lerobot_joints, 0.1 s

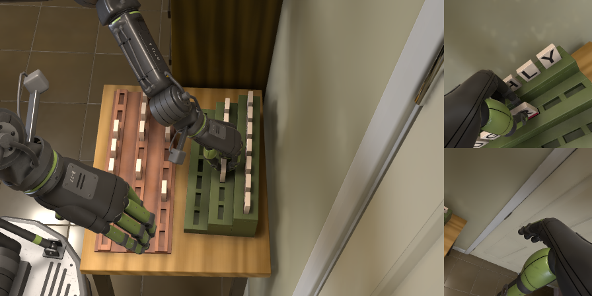R joints 106 46 -73 116 78 -98 67, 453 -157 489, 0 0 -100, 100 0 0, 96, tips 15 -12 123, 21 106 124, 4 106 125, -13 107 122, -28 104 102. L joints 69 36 -100 81 31 -50 80, 596 194 97, 6 1 -100, -99 -9 -6, 0, tips 15 -37 124, 16 -57 125, 7 -45 63, -10 -43 56, -22 -42 51. Torso joints 450. Base. Camera 614 -509 1235, -2 55 -83, 99 13 6
{"right_j1.pos": 105.8, "right_j2.pos": 45.8, "right_j3.pos": -72.6, "right_j4.pos": 116.3, "right_j5.pos": 77.6, "right_j6.pos": -98.0, "right_j7.pos": 67.4, "right_grip.pos": 100, "right_thumb_x.pos": 15.0, "right_thumb_y.pos": -12.0, "right_thumb_z.pos": 123.1, "right_index_x.pos": 21.1, "right_index_y.pos": 105.6, "right_index_z.pos": 124.2, "right_middle_x.pos": 3.9, "right_middle_y.pos": 106.3, "right_middle_z.pos": 125.3, "right_ring_x.pos": -12.5, "right_ring_y.pos": 106.7, "right_ring_z.pos": 121.6, "right_little_x.pos": -28.1, "right_little_y.pos": 104.4, "right_little_z.pos": 102.2, "left_j1.pos": 69.2, "left_j2.pos": 35.8, "left_j3.pos": -99.9, "left_j4.pos": 81.0, "left_j5.pos": 31.3, "left_j6.pos": -49.6, "left_j7.pos": 79.7, "left_grip.pos": 0, "left_thumb_x.pos": 15.3, "left_thumb_y.pos": -36.7, "left_thumb_z.pos": 123.8, "left_index_x.pos": 15.9, "left_index_y.pos": -57.4, "left_index_z.pos": 125.3, "left_middle_x.pos": 6.6, "left_middle_y.pos": -45.1, "left_middle_z.pos": 62.6, "left_ring_x.pos": -10.2, "left_ring_y.pos": -42.5, "left_ring_z.pos": 55.8, "left_little_x.pos": -21.8, "left_little_y.pos": -42.1, "left_little_z.pos": 50.9, "t1.pos": 450.3, "forward.pos": 0.0, "left.pos": 0.0, "turn_left.pos": 0.0}

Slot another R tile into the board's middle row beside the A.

{"right_j1.pos": 105.8, "right_j2.pos": 45.8, "right_j3.pos": -72.6, "right_j4.pos": 116.3, "right_j5.pos": 77.6, "right_j6.pos": -98.0, "right_j7.pos": 67.4, "right_grip.pos": 100, "right_thumb_x.pos": 14.9, "right_thumb_y.pos": -12.0, "right_thumb_z.pos": 123.1, "right_index_x.pos": 21.1, "right_index_y.pos": 105.6, "right_index_z.pos": 124.3, "right_middle_x.pos": 3.9, "right_middle_y.pos": 106.3, "right_middle_z.pos": 125.3, "right_ring_x.pos": -12.6, "right_ring_y.pos": 106.7, "right_ring_z.pos": 121.6, "right_little_x.pos": -28.2, "right_little_y.pos": 104.3, "right_little_z.pos": 102.2, "left_j1.pos": 68.5, "left_j2.pos": 35.4, "left_j3.pos": -99.8, "left_j4.pos": 80.1, "left_j5.pos": 30.6, "left_j6.pos": -49.0, "left_j7.pos": 79.9, "left_grip.pos": 0, "left_thumb_x.pos": 16.3, "left_thumb_y.pos": -46.2, "left_thumb_z.pos": 120.9, "left_index_x.pos": 17.4, "left_index_y.pos": -48.6, "left_index_z.pos": 122.2, "left_middle_x.pos": 6.6, "left_middle_y.pos": -45.1, "left_middle_z.pos": 62.4, "left_ring_x.pos": -10.4, "left_ring_y.pos": -42.8, "left_ring_z.pos": 55.5, "left_little_x.pos": -21.2, "left_little_y.pos": -41.7, "left_little_z.pos": 51.2, "t1.pos": 450.3, "forward.pos": 0.0, "left.pos": 0.0, "turn_left.pos": 0.0}
